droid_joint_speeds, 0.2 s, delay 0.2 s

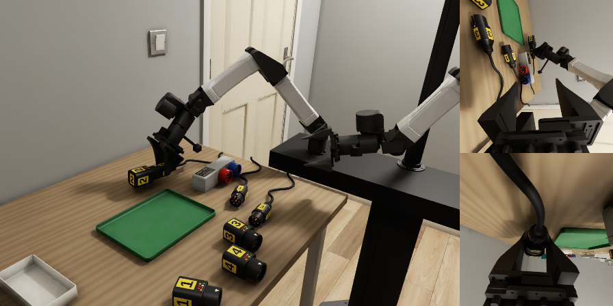R joints -41 42 85 14 70 -25, 501 -628 844, 67 -12 -73, 15 99 -2, 40. L joints 69 33 114 -45 95 -99, 323 -226 968, 42 -88 -21, -7 -26 96, 75. Camera 1228 149 1385, -74 -53 -41, -59 80 4

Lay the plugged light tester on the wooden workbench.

[0.00, 0.02, 0.03, -0.06, 0.00, 0.01, 0.60, 0.00, 0.00, 0.00, 0.00, 0.00, -0.01, 0.00]
